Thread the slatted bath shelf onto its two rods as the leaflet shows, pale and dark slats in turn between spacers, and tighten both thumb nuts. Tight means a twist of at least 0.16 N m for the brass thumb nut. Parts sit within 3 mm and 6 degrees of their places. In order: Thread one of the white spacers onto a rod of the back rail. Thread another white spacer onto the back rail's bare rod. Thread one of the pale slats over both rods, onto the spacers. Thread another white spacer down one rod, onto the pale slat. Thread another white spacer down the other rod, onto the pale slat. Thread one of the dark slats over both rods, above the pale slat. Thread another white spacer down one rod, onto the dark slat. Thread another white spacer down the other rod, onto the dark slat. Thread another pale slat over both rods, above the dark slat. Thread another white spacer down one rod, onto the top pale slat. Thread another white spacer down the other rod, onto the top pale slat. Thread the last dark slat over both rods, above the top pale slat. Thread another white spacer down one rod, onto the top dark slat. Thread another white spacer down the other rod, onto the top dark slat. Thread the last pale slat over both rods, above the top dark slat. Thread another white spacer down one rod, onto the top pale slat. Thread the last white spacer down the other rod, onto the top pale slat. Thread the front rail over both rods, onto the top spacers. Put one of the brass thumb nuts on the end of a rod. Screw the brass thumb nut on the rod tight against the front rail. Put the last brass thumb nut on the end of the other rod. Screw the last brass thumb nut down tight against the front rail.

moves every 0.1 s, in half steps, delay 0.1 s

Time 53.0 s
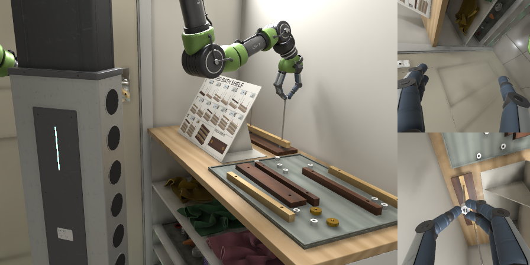C516 R583566598495599510404498473005t500488644i512511646m488509646e505528534 L398604584534564569472577442126t500575645i512426647m488426647e353507491

R503566490538500518500
R502574492534500516500
R501590494524500511500
R500604496
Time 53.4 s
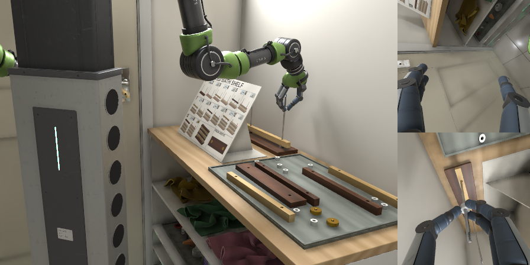C516 R583578597484594530404493471005t500488644i512511645m488510646e503529529 L398604584534564569472577442126t500575645i512426647m488426647e353507491

R500614496505500503500
R499612497
R499594497
R499570497
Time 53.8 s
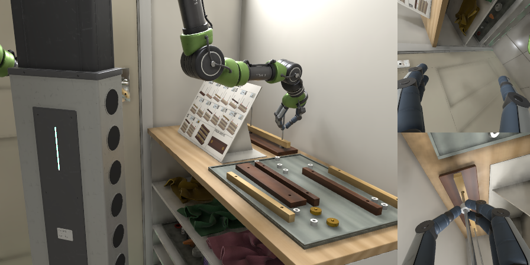C516 R584596597482593533405492471006t500488644i512511645m488510646e504529529 L398604584534564569472577442126t500575645i512426647m488426647e353507491

R499542497
Rt500505499i500496499m500495499
Rt500502500i500499500m500498500
Rt500499500i500501500m500501500
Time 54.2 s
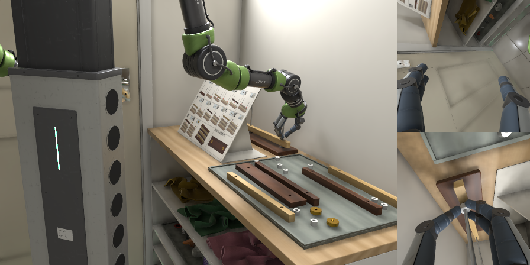C516 R583603597482593533405492471006t500487645i512511645m488510647e505529529 L398604584534564569472577442126t500575645i512426647m488426647e353507491

Rt500498499i500502500m500502499
Rt500497499i500503500m500503499
Rt500496500i500505500m500504499
Rt500492501i500508501m500510500
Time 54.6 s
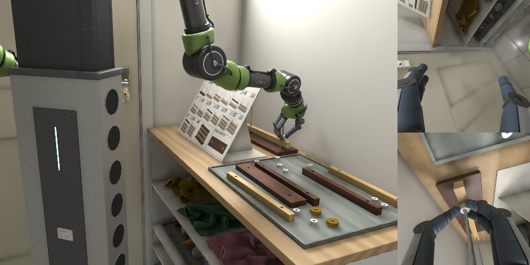C516 R583603597482593533405492471012t500485644i512513646m488513647e505529529 L398604584534564569472577442126t500575645i512426647m488426647e353507491

Rt500494501m500510500
Rm500506500
Rm500501500
hold
